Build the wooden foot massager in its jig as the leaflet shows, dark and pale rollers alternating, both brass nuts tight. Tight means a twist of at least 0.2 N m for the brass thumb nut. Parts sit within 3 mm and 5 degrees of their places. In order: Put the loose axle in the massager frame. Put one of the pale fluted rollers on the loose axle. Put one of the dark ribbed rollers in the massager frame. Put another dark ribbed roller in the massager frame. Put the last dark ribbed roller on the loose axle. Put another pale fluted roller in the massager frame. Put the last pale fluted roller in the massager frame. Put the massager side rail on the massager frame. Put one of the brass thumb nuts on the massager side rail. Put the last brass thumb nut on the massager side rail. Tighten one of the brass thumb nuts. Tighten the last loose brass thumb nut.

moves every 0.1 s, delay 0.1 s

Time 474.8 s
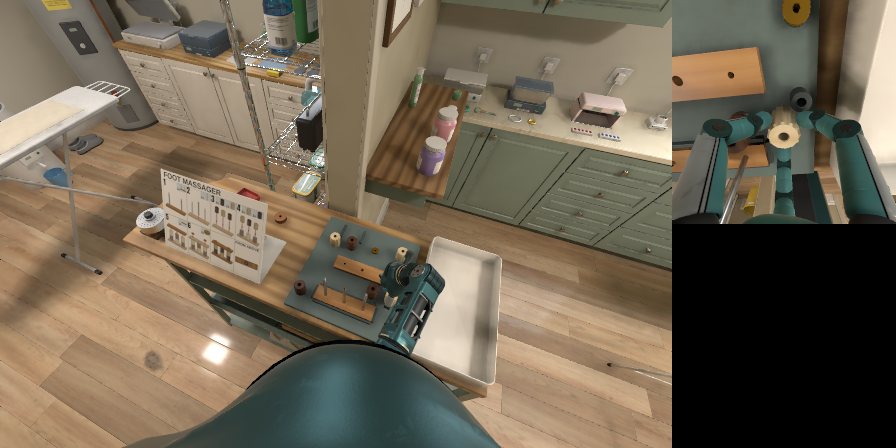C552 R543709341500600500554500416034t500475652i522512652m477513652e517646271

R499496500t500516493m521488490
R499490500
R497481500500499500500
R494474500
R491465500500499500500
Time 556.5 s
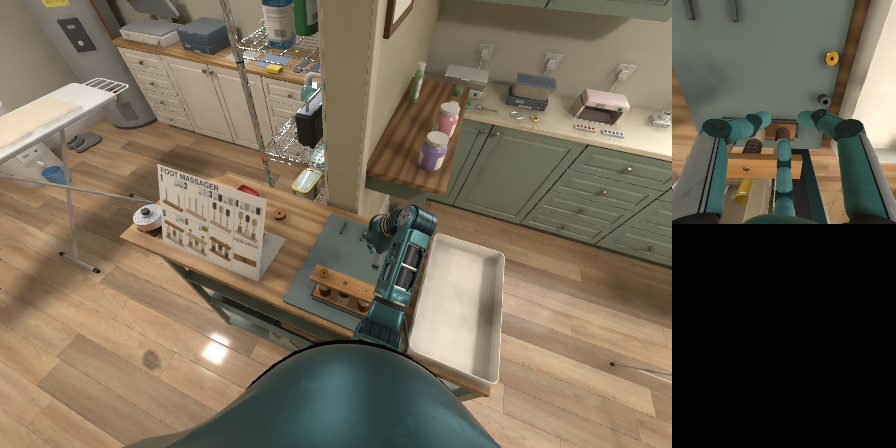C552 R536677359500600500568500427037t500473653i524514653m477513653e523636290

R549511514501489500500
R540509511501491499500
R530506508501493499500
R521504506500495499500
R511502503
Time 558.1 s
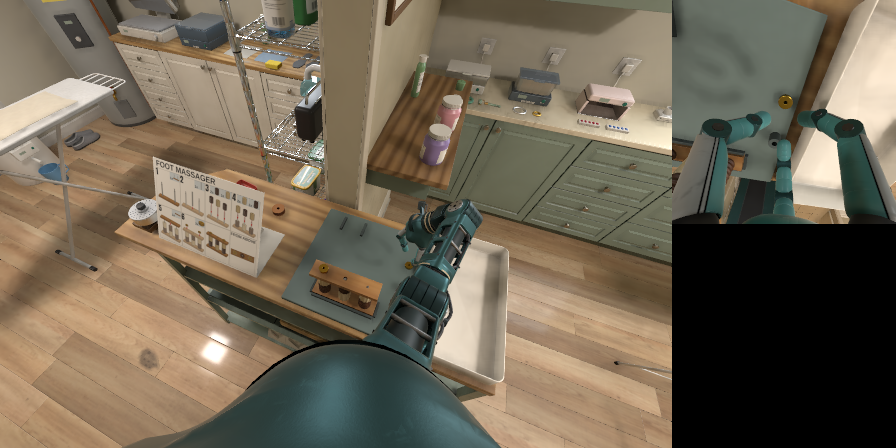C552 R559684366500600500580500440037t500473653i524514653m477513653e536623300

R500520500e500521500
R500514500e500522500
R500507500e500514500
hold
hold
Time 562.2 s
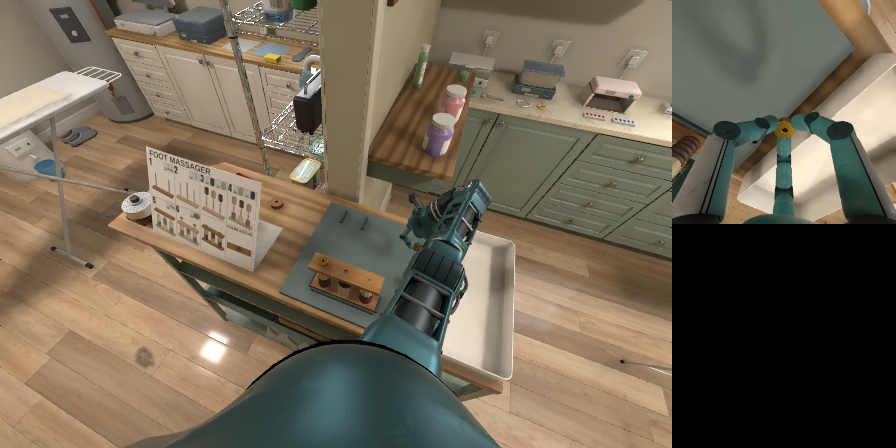C552 R559676367500600500598500480019t500483652i516509652m485509652e541611308

hold
R500498500
R500492500e500494499
R500484500e500485499
R500476500e500479499
R500473499e500479499
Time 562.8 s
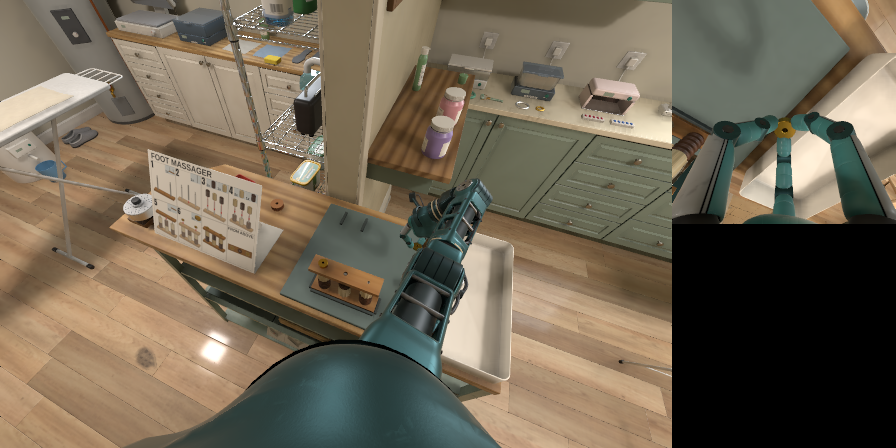C552 R559675367500600500598500480019t500483652i516509652m485509652e541611308

R500474499e500480499
R500478500e500480499
R500481500e500479500
R500480500e500479500
R500480500e500479500
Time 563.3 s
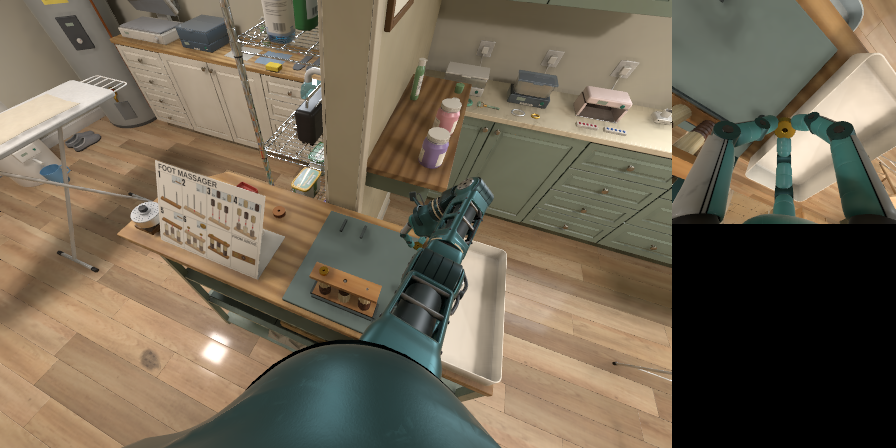C552 R559674366500600500598500480019t500483652i516509652m485509652e541612308

R500481500e500479500
R499487500e500479500
hold
R500499500
hold
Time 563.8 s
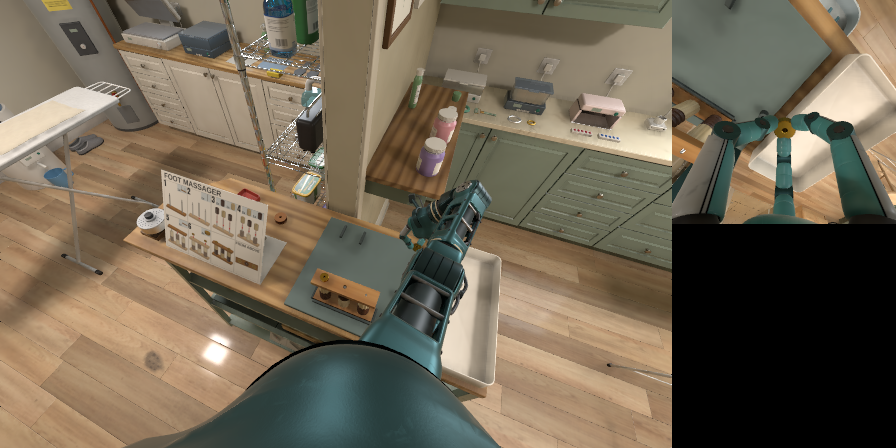C552 R559676366500600500598500480019t500483652i516509652m485509652e541611308

hold
hold
R499499500 B498500499
B490500499
B476500500
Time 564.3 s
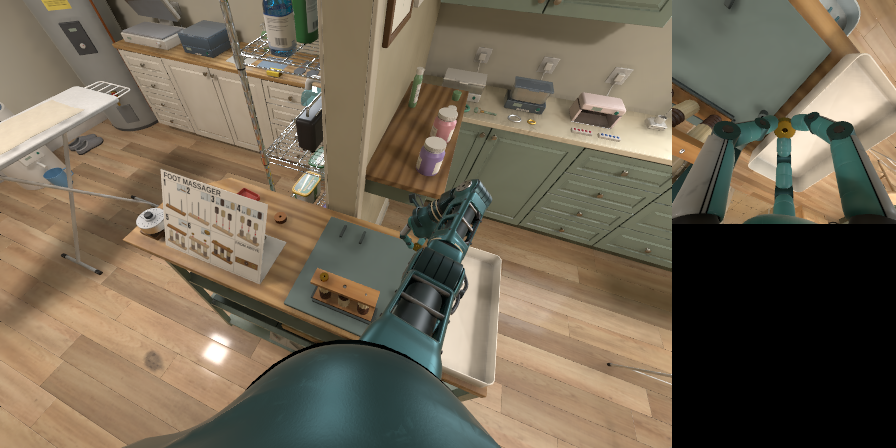C552 R559676366500600500598500480019t500483652i516509652m485509652e541611307

B461500500
B449500500
B441500500
R499497496501500500500 B437500500
B439500500
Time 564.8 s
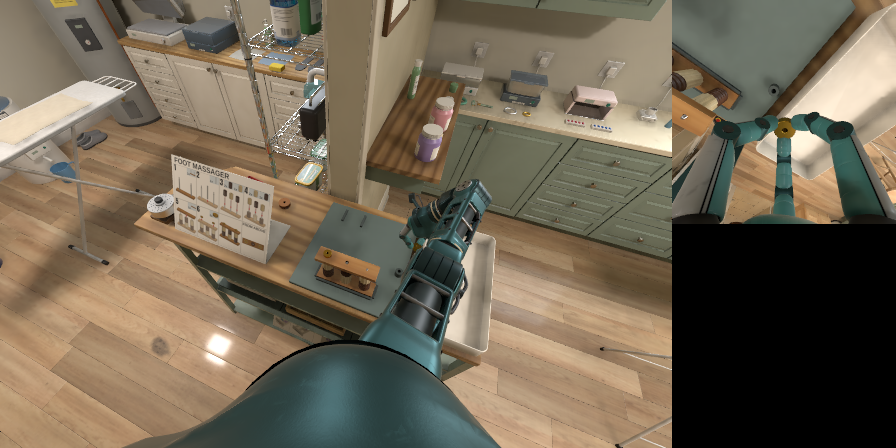C552 R559675367500600500598500480019t500483652i516509652m485509652e541611312

R500501502 B445500500
B454500500
B467500500
B483500500
hold
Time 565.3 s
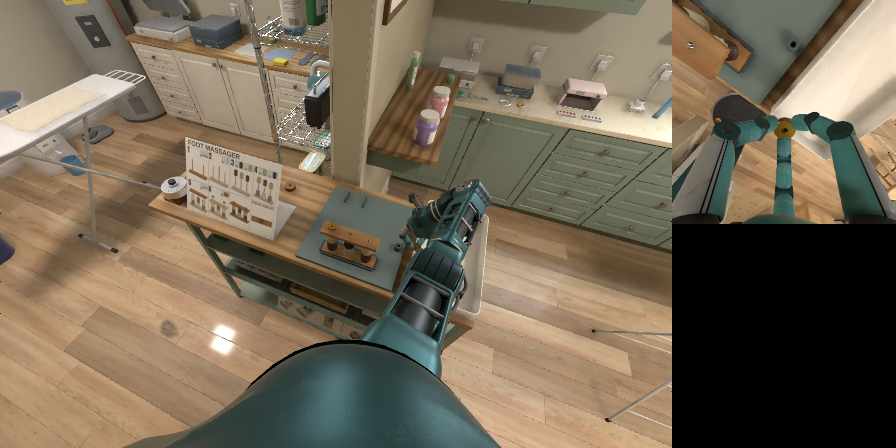C552 R559675367500600501598500480019t500483652i516509652m485509652e541612310

Ri473483481m527484482
hold
hold
hold
hold
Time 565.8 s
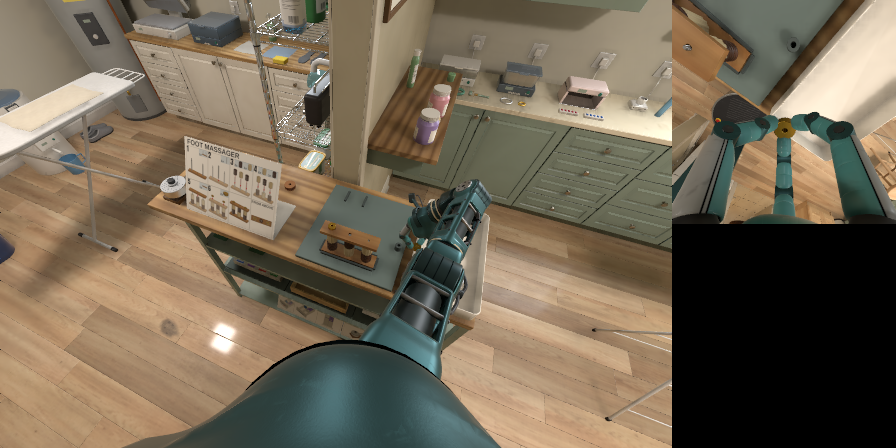C552 R559676366500600500598500480019t500483652i516509652m485509652e541611307

hold
hold
hold
hold
R493499502500499500500
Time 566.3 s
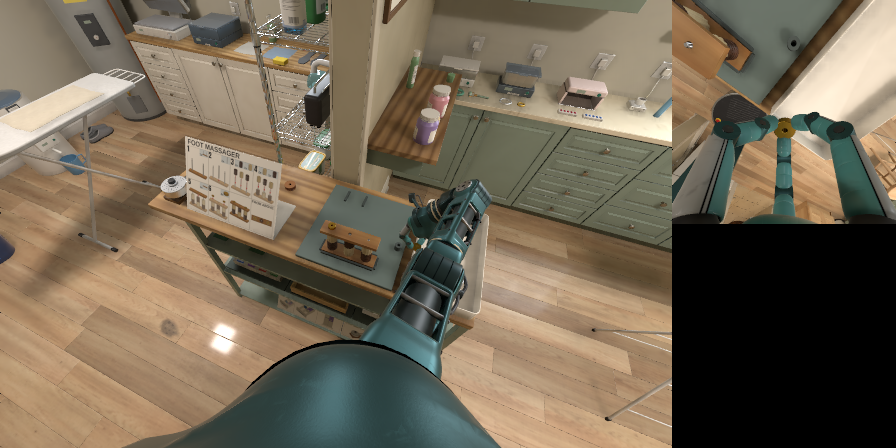C552 R559676366500600500598500480019t500483652i516509652m485509652e541611307

R486499504
R477499508500498500500
R470499513500497500500i473483480
R460500517500495500500
R455501519500495500500i473483480
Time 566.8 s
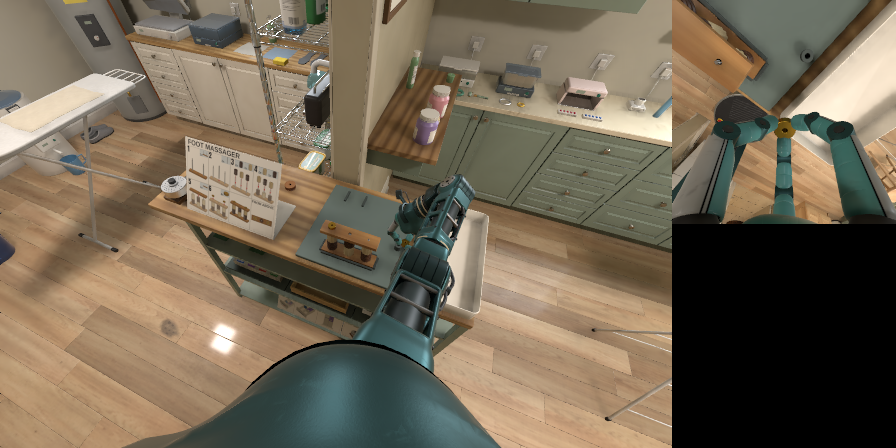C552 R547675372500600500599500484019t500483652i516509651m485509652e534613310

R455504518500495500500i473483481m527484481
R459506516500495500500
R466508512500496500500
R474509510501496500500
R484510507
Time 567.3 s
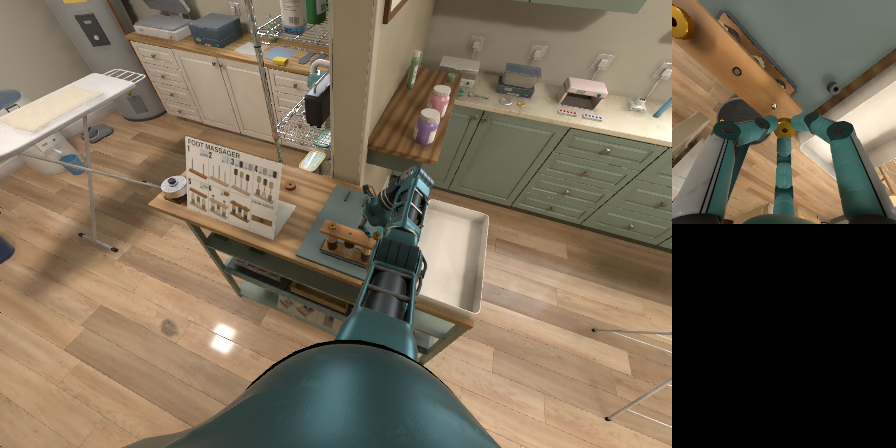C552 R529678378500600499600500491019t500483652i516509651m485509652e526612315

R491509505500498500500
R496506502
Ri473483481m527483481
R500500500501500501500i473483481m527483481
Ri473483481m527483481
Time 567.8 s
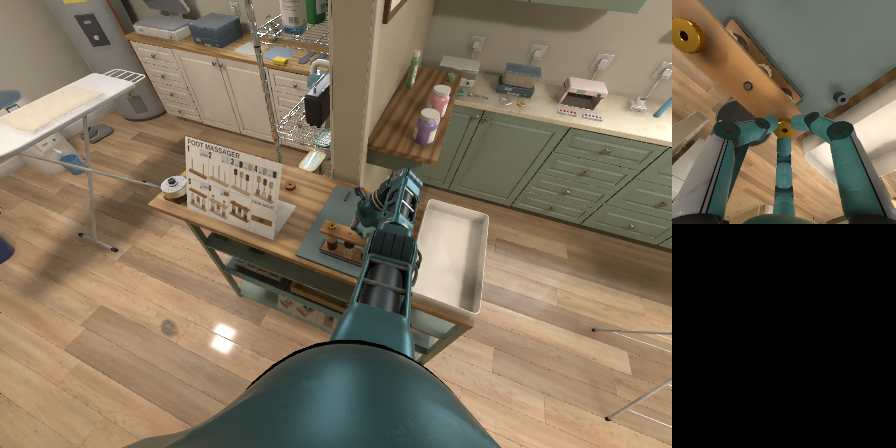C552 R525681380500600500600500494019t500483652i516509651m485509652e523609317

Ri473483481m527483481
Ri473483481m527483481
Ri473483481m527483481
Ri473483481m527483481
Ri473483481m527483481
Ri473483481m527483481
Ri473483481m527483481
R500501499i473483481m527483481
R500502499i473483481m527483481
R500504499i473483481m527483481
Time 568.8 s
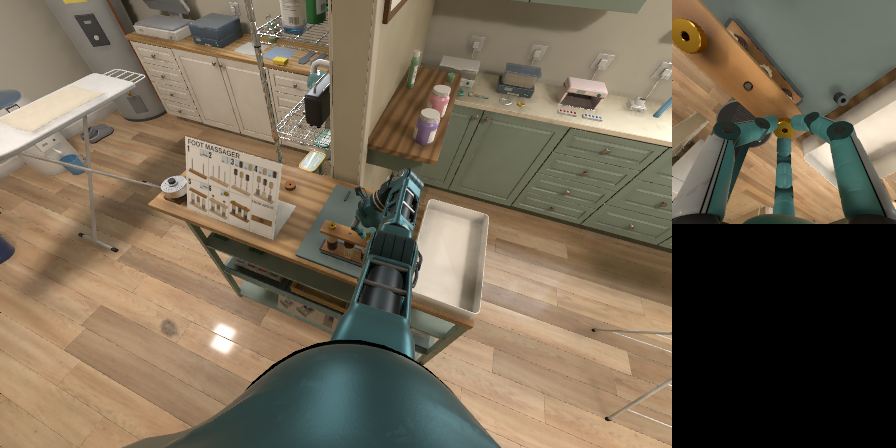C552 R525682380500600500600500494019t500483652i516509651m485509652e523610317

R500505500i473483481m527483481
R500504500i473483481m527483481
Ri473483481m527483481
Ri474483481m527483481
Ri474483481m527483481
Ri474483481m527483481
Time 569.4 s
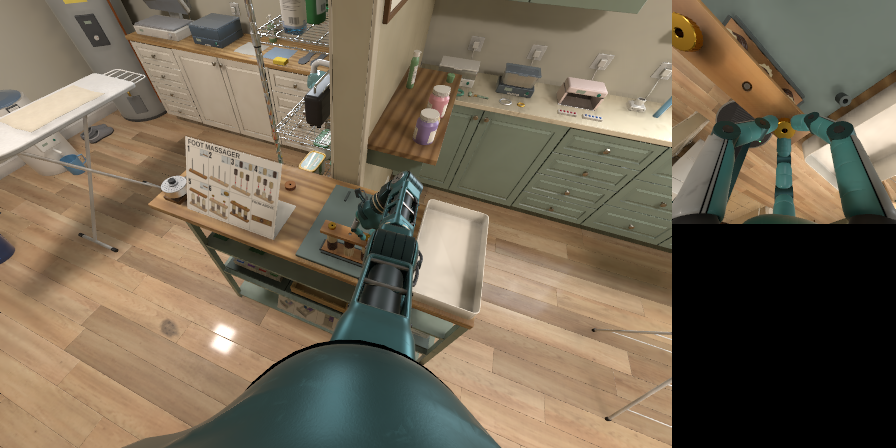C552 R525683380499600500600501494019t500483652i516509651m485509652e524609317

Ri474483481m527483481
Ri474483481m527483481
Ri474483481m527483481
R500500500500502499500i474483481m527483481
R500500501500516499500i474483481m527483481
R500500501500531500500i474483481m527483481
R500500500500542500500i474483481m527483481
R500501499500548500500i474483481m527483481
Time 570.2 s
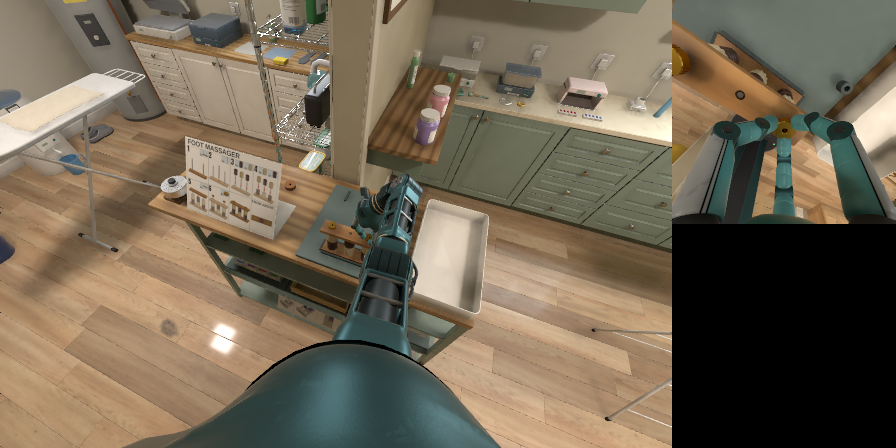C552 R525683380500600500591500459019t500483652i516509651m485509652e521620310

R500501500500551500500i474483481m527483481
R500500500501553500500i474483481m527483481
R500500500501553500500i474483481m527483481
R499500500500553500500i474483481m527483481
R499500501500544500500i474483481m527483481
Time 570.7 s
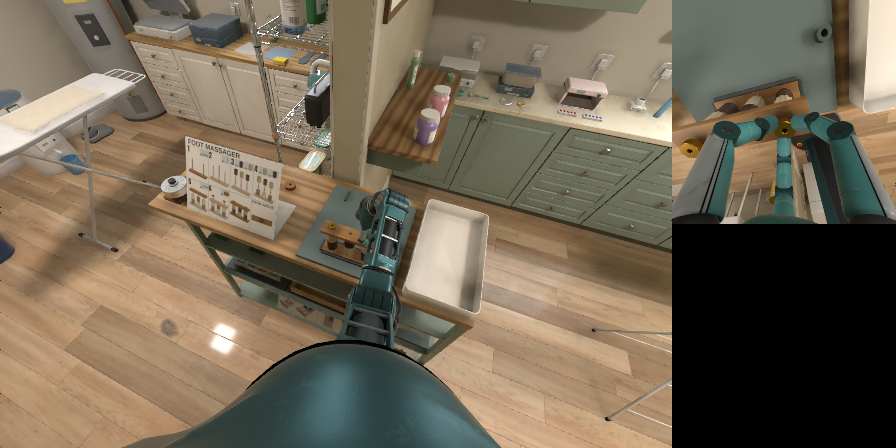C552 R525683380500600500532500405018t500483652i516509651m485509652e516631300

R499500501501524500500i474483481m527483481
Ri473483481m527483481
R499500500i473483481m527483481
Ri473483481m527483481
Rt500513494i484490491m516490491
Rt500501499i498499499m502499499
R499500500499499500500t500499500i501500500m499500500
R499500500499499499500t500498500i501501500m499501500
